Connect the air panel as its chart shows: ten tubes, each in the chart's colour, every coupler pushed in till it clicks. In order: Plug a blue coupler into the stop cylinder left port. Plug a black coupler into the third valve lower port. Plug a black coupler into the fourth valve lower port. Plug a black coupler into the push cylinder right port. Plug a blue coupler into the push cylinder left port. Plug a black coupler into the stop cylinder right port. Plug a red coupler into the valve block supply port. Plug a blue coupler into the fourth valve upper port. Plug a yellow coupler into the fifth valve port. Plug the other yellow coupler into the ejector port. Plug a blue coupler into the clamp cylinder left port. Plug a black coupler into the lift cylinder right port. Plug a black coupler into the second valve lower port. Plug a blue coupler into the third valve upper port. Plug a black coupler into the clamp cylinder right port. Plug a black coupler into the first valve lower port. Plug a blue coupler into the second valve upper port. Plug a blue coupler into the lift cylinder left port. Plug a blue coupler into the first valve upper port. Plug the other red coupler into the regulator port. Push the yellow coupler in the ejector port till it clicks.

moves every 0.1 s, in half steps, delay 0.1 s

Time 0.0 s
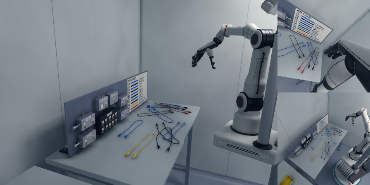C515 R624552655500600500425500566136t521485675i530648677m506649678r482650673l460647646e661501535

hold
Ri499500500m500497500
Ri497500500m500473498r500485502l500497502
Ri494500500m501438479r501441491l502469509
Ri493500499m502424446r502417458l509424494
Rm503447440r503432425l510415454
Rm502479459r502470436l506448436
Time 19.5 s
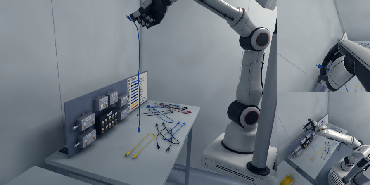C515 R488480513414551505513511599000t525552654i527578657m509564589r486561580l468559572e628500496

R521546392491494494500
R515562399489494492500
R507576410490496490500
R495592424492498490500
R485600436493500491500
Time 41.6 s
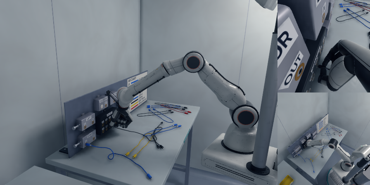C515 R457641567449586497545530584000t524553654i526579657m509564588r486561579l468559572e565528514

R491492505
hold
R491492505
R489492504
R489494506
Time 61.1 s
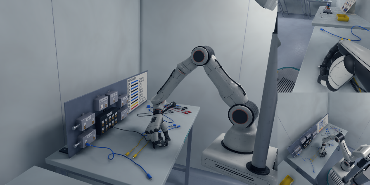C515 R537653530538587469436501423000t525552654i527579656m509561596r486558586l470557577e583522534

Rm500500496r500501496l500501497
hold
R502492498t501513494i502488493m500502498r499502498l500501498
R502480500500502500500t502517492i503484491r499502498
R495468503500508500500t501515493i502486492m500502498
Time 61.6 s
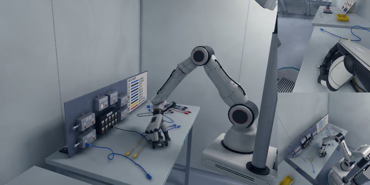C515 R537652529538587469436501423000t525552654i527578656m509563591r486559581l469559573e584521533

R489460506500518500500t500511495i499489495m500501498r500502498l500500499
R482460511500528500500t501508496i497493496r500502498
R475464516500538500500i501492496
R468464521500546500500t502508496
R461462524500552502500t502510495i502490495
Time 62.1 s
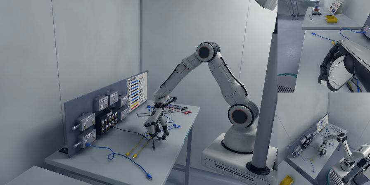C515 R531642532529587460418501442000t524552654i526578656m509564588r486562579l469559572e591515530

R459460527500556502500t501512494i502488493
R456462529500560502500t502514493i503487492
R457468527499560504500t502515492i503485491
R457474527499560504500t502517491i503484490
R457478527497560504500
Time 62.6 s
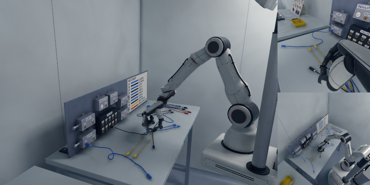C515 R517633539503586450400499493000t524552654i526578656m509564588r486562579l469559572e601509523

R459484527497558504500
R459488527498558502500
R459492527498560502500
R461496528496560499500
R463498528494558497500
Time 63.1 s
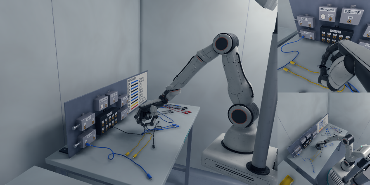C515 R503629547474584453412499548000t524552654i532578656m509564588r486562579l469559572e605505515

R463498528494558497500
R463500528493558495500t503517491
R465502526492558490500
R463502526492560490500
R463502524492558490500
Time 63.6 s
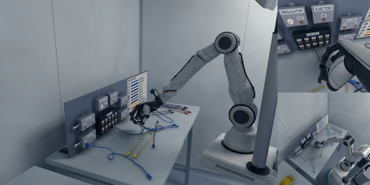C515 R492630556455582465451510587000t524552654i532578657m509564588r486562579l469559572e603505511

R463500526492556490500
R463500528491558494500t504517491i497484490
R463502528490558496500
R463506526486556498500
R466508521480550499500t505519490i493484490
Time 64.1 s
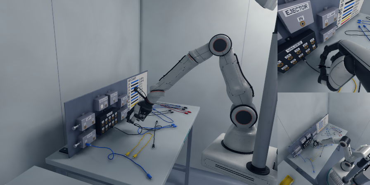C515 R481631565445582483504522597000t523552655i537575655m509564588r486562579l469559572e592509511

R471510517478542500500
R475508516480534501500
R477514514484524501500t507519490i500483490
R473524514487516502500
R473530514491510503500
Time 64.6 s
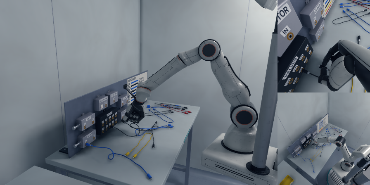C515 R473635570440579487535540585000t525553655i531578657m509564588r486562579l469559572e581516515

R478530512i497482489
R486522508t502519490i496483490
R495510503
Rt503517492i501483490
Rt503513494i502487492l500501499
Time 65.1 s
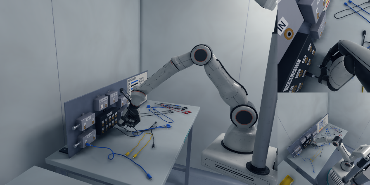C515 R468641572439579487537542582000t522553655i527578658m509564588r486562579l469559572e576519517

Rt503509496i500490495
Rl501500500
hold
hold
R495498503500502498500
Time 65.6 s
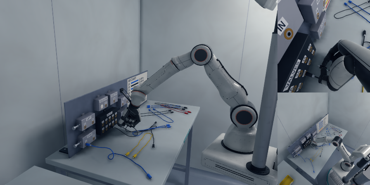C515 R468641572439578487537542583000t523553655i526578658m509564588r486562579l469560572e576519517

R486498508498504498500
R480500511498506498500
R480500513499506496500t503511495i502489494
R482500511499504496500t503510495i502490494
R484500509i501490494
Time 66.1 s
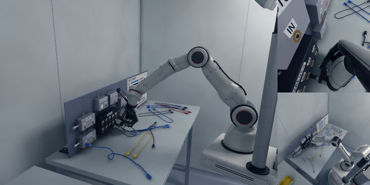C515 R463642574441580489542542580000t523553655i527578658m509564588r486562579l469560572e571524519

R489500506500502500500t503512495i501488493
R495498505t502510496i501490495
R497496504t503510496
R498494502i502490494
R498494502
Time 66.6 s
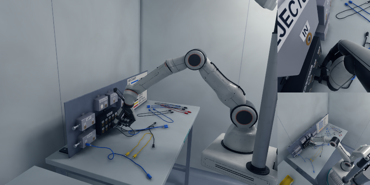C515 R461642576442581489543542580000t522553655i526578658m509564588r486562579l469560572e570525519

R500492502t503511495i502489494
R500492502t503513494i502487493
R500494502t504514493i503486491
Rt504516492i503484490
Rt504518491i504482489
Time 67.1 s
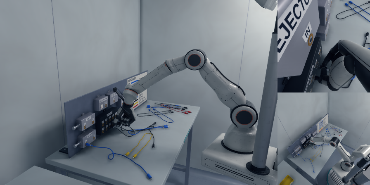C515 R460642576442581489543542580000t522553655i526578658m509564588r486562579l469560572e570526519

Rt504520490i504481488
R500494502
R498494502
R495492503
R495490503
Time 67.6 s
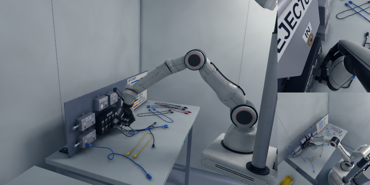C515 R460642576442581489544542580000t522553655i527579658m509564588r486562579l469560572e569526520

R495490503
R493490503
R493490505
R493490505
R491490503
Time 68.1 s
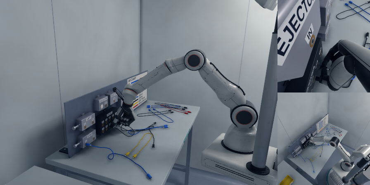C515 R460642577442581489544542580000t521554655i527579658m509564588r486562579l469560572e569526520

R489490502
hold
R489490502
R487490504
hold
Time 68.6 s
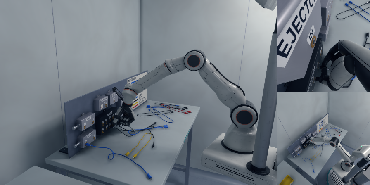C515 R460641577442581489544542579000t520554655i527579659m509564588r486562579l469560572e569527520

R487490504
R485490504
R485490505
R485490505
hold
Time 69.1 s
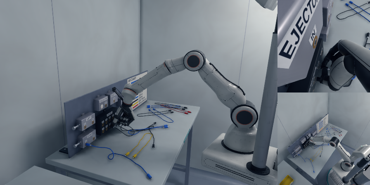C515 R459641577442581489544542579000t519554655i526579659m509564588r486562579l469560572e568527520

hold
hold
R486488502
R486486502
R486488502
R486490500
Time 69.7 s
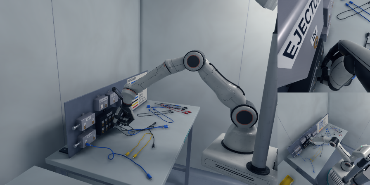C515 R458641577442581489544542579000t519555655i526580659m509564588r486562579l469560572e568527520

hold
R490494498
R492496501
hold
R491496503
R491494503
R491492503
hold
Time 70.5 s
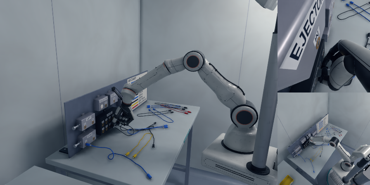C515 R458641577442581489544542579000t520555655i526580659m509564588r486562579l469560572e568527520

R492490501
R490490500
R490492500
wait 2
R496494501500500500500t507516492i503481488m500500502r500499501l501499502
R500496500t506505496i501493493m500499507r500497506l502497504
R502496500t504493499i499506497m500496512r500497510l501497509
Rt503489501i498510498m500499510r500497511l501497509
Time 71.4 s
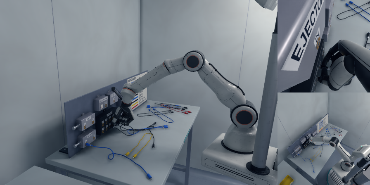C515 R458641577442581489544542579000t522554654i527580658m509563593r486559583l470557575e568527520

Rt502488501i498511499m499502506l500499504
R506496499t501492502i499506501m499502505r500499504l500500503
R511492498m500500503r500500503l500500503
R519486497t501498500i500499500r500500502
R538482494t500501500m500499502
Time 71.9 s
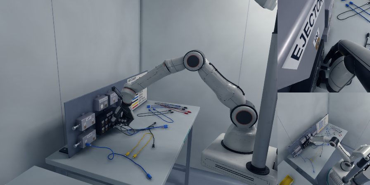C515 R459640577442581489544542579014t525541656i525591657m509563604r486557594l469555584e570525520

R548480490t500502499
R536484490
hold
hold
hold
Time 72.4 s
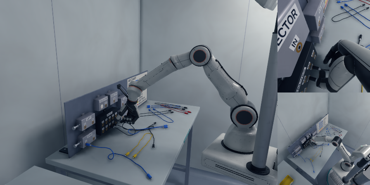C515 R466637575442581489544542579012t525543655i525591656m509561605r486557594l469555584e575521518

hold
R515488495i499500500
R526480490500502500500
R538474490500504498500t500499500
R546478494501510494500
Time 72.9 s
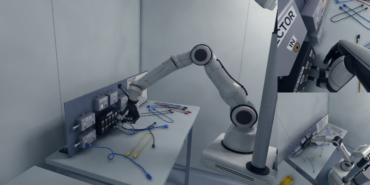C515 R470634574442581490545542579012t525543654i525591656m509561605r486557594l469555584e579517516

R550488503503518492500
R551498513506526489500
R559506522509534485500
R566506528511540482500
R572508531514546480500
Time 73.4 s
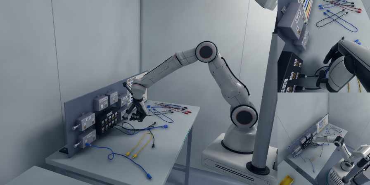C515 R485633578450586507566533568013t525542654i524591656m509561606r486557594l469555584e580516514

R577510534514550480500
R581512534513552482500
R583512535515552482500
R580510532515550482500
R578512532513548484500
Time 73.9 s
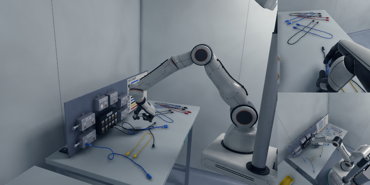C515 R507636588475590536593513533013t525542654i524591656m509561606r486557594l469555584e574521518

R568510528513544486500
R559510524510538490500
R546510518508530491500
R538514515507522493500
R525520508505514495500
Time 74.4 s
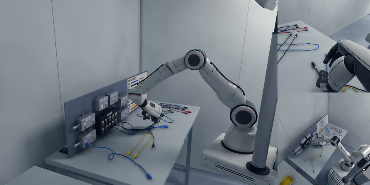C515 R524639596498587548600502500013t525542654i524591656m509561606r486557594l469555584e570527523

R515522505502510498500
R508514501
hold
R502498500
hold
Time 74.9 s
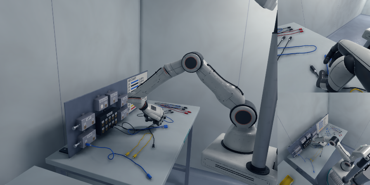C515 R527642597502587550600501494013t525542654i524591656m509561606r486557594l469555584e568529525

hold
hold
R503502519
R504506537
R505514543
R504520537500498500500
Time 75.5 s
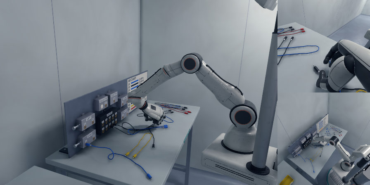C515 R527644603503587550600500494013t525542654i524591656m509561606r486557594l469555584e567532528

R503524527
R502524514
R503524507502500500500
R502522500
R502516500
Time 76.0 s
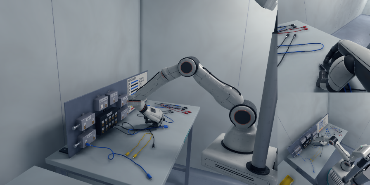C515 R527651607503587550600500495013t525542654i524591656m509562606r486557594l469555584e565537531

R502512500t500503500i501497500
Rt500505500i501495500
R502502498
Rt499503500i500496500
Ri500496500
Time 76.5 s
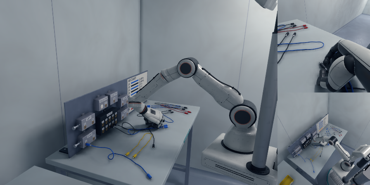C515 R527653607502586550600500495006t525546654i526586656m509561606r486557594l469555584e564538532

Rt499502500i500496500
Rt499503500i500496500
Rt499503500i500496500
Rt499499500i500499500
Rt500502499i501497499m500500499r500500499l501500499
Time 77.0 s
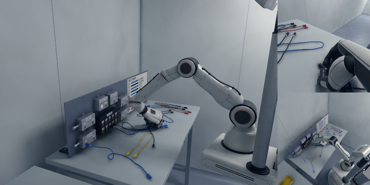C515 R527653607502586550600501495001t525549654i526582656m509561605r486557594l469555584e564537532

Rt500506498i501494497m500500496r500500496l501501496
Rt500509497i501492496m500499495
Ri501492496m500500495r500500496l501501496
Ri501493497m500500495r500500496l501501497
Rm500500496r500500496l501501497
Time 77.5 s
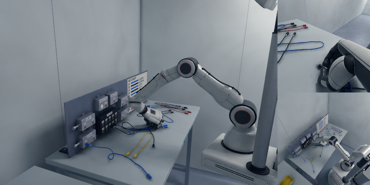C515 R527653607502586550600500495000t525552653i526579655m509561599r486557588l470557579e564538532

Rt501507498m500500496r500501496l500501497
Ri502493497m500500496r500501496l500501497
Rm500500496r500501496l500501497
Rt501507498i501492497m500500496r499501496l500501497
hold
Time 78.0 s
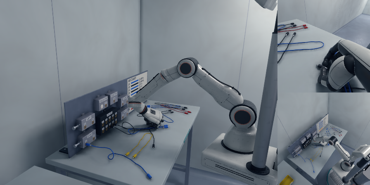C515 R527653607502586550600500495000t525552653i527579656m509561592r486558582l470559574e564538532

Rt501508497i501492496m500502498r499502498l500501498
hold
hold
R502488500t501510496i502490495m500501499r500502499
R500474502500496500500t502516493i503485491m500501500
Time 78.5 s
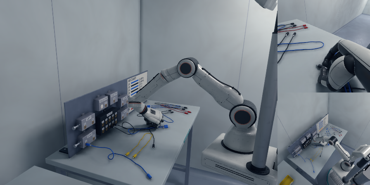C515 R527652607502587550600500495000t524552653i527579656m509563590r486560580l469560572e564537531

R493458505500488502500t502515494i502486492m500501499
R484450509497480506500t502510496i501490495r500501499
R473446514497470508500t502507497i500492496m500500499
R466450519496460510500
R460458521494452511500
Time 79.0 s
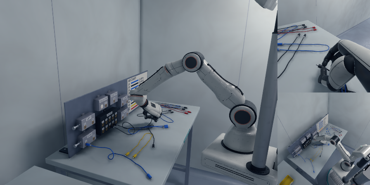C515 R520640610486587547598506518000t524552654i526579656m509564589r486562579l469560572e572527527

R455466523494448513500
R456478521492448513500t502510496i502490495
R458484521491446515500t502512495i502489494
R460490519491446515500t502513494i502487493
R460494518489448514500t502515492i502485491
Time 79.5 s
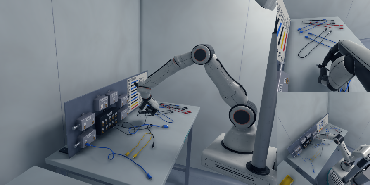C515 R506635615458587525576519562000t524553654i526579657m509564589r486562579l469560572e582519526

R463496516490452512500t503517491i504484490
R469498513492456511500
R474498512494462511500i501484490
R476502512496470510500i492486491
R476514512499480508500
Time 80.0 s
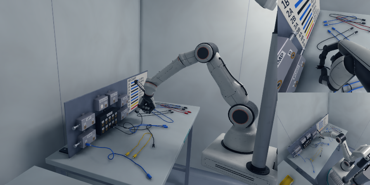C515 R496635617446584500546530584000t521553654i534576655m509564589r486562579l469560572e586518530

R475526514499486506500
R476530512
R480526509502498502500t507516491
R489516504
hold
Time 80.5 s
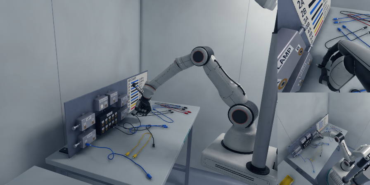C515 R490642620444583496539531587000t522553654i529578657m509564589r486562579l469560572e582523535

Rt506515492i500486491
Rt506511495i499490494m500500499l500500499
Rt506507496i500494496r499500499
Ri501494497
Rm500500501l501500501
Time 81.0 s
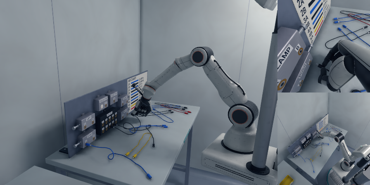C515 R490642620443582496539531587000t525552654i526579657m509564588r485561579l468560571e582523535

R500498498
hold
hold
hold
R497500504499498496500t501508497
R490500508495496493500
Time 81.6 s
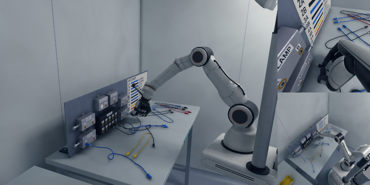C515 R490642620444583496539531587000t526552654i526579657m509564589r485562579l469560572e582524535

R484500511493494491500
R484500511494492489500t501509496i501492496
R486498510495492491500t501511495i502491495
R488498508497494493500t501512494i502489494
R493498505499496496500t502514493i503487493
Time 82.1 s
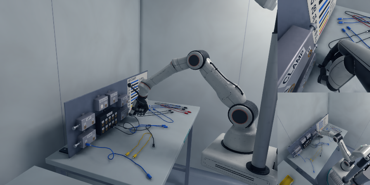C515 R486643623452587489537532587000t525552655i526579657m509564589r485562579l469560572e578529539

R496498501t502510495i502491495
R496498501t501507496i501493496
R498498502
R498496502t501509496i501492496
Rt501508496i501493496
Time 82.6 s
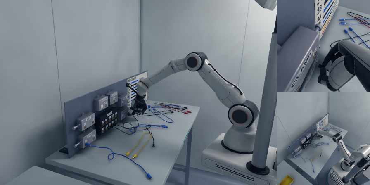C515 R484643623453588488536532588000t525552654i526578657m509564589r485562579l469560572e577531539

R498496502t501509496
Rt502511495i502491495
R500496500t502512494i502489494
Rt503514493i503487493
Rt502517491i503485491
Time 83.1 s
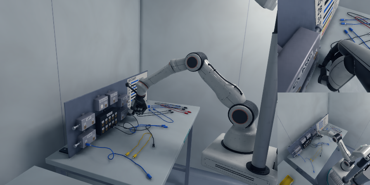C515 R484643623453588488536532588000t524552654i526579657m509564589r485562579l469560572e577531539

R498496500i503484490
Rt502518491i503483490
R496494499
R494494501
R492492499
